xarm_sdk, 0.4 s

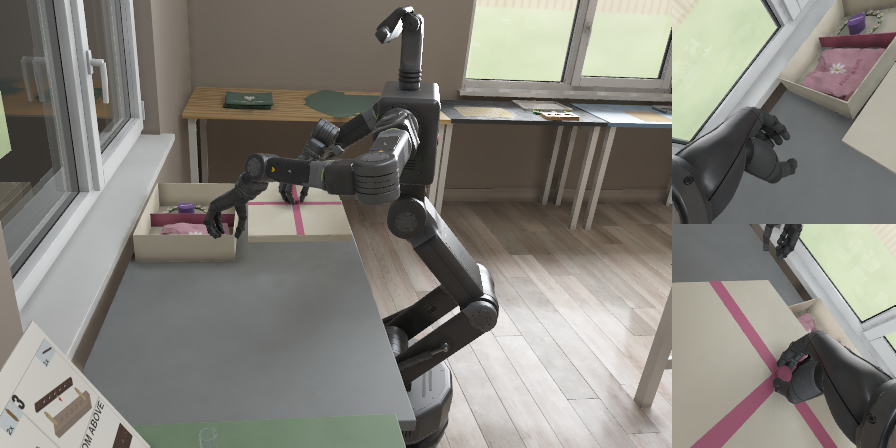R 310 81 147, 0 0 -100, 74 67 0, 18, tips 15 32 124, 21 64 125, 4 66 125, -12 60 121, -28 63 109. L 423 401 167, 0 -1 -100, -99 14 0, 31, tips 15 -24 124, 21 -70 126, 4 -70 126, -13 -70 121, -27 -72 109. Base. Camera -11 1705 812, 11 -91 -41, -99 -14 5
right.set_servo_cartesian([310.2, 80.8, 146.7, -179.9, -0.1, 132.0])
right.set_gripper_position(163)
right.move_thumb(14.6, 31.6, 123.8)
right.move_index(21.1, 63.5, 125.3)
right.move_middle(4.0, 66.4, 125.3)
right.move_ring(-12.1, 60.3, 121.4)
right.move_little(-27.8, 62.7, 109.1)
left.set_servo_cartesian([422.9, 400.6, 166.8, 180.0, -0.4, -98.0])
left.set_gripper_position(278)
left.move_thumb(15.1, -23.8, 124.2)
left.move_index(21.4, -70.1, 125.7)
left.move_middle(3.8, -70.2, 125.7)
left.move_ring(-13.0, -70.4, 121.5)
left.move_little(-27.2, -72.3, 109.5)
base.move(0.0, 0.0, 0.0)

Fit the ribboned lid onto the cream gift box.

right.set_servo_cartesian([347.3, 82.9, 147.5, -180.3, 0.2, 131.5])
right.set_gripper_position(30)
right.move_thumb(15.9, 50.7, 117.1)
right.move_index(20.4, 52.7, 122.0)
right.move_middle(4.6, 57.5, 121.7)
right.move_ring(-12.2, 60.3, 121.4)
left.set_servo_cartesian([423.0, 400.7, 166.7, 179.9, -0.4, -98.0])
left.set_gripper_position(281)
left.move_thumb(15.0, -23.8, 124.2)
left.move_index(21.4, -70.2, 125.7)
left.move_middle(3.8, -70.3, 125.6)
left.move_ring(-13.0, -70.4, 121.4)
left.move_little(-27.1, -72.4, 109.5)
base.move(-0.1, 0.1, 0.0)
